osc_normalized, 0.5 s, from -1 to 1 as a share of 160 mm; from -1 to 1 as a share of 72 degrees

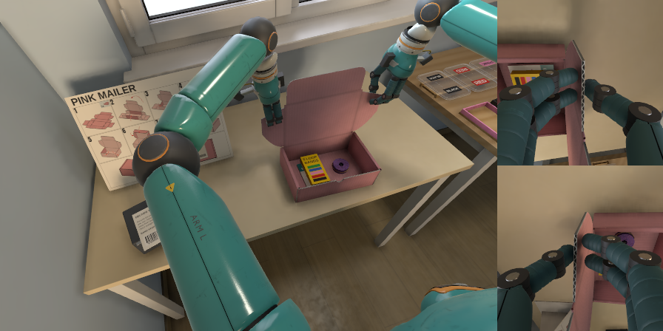R 668 -155 200, 13 15 -98, -99 -5 -14, 6, tips 0 -12 146, 12 10 147, -12 12 147. L 655 144 201, 14 -14 -98, 99 6 14, 3, tips 0 10 146, 12 -10 147, -12 -10 147. Base. Camera 140 255 657, 62 -4 -78, -16 -98 -8

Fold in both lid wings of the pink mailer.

[-0.073, 0.013, 0.009, 0.036, -0.001, -0.215, 1.00, 0.000, 0.036, -0.015, 0.000, -0.034, -0.014, 0.000, -0.028, -0.011, -0.073, -0.014, 0.003, -0.025, -0.001, 0.220, 1.00, 0.000, -0.050, -0.031, 0.000, 0.031, -0.020, 0.000, 0.038, -0.024, 0.000, 0.000, 0.000]
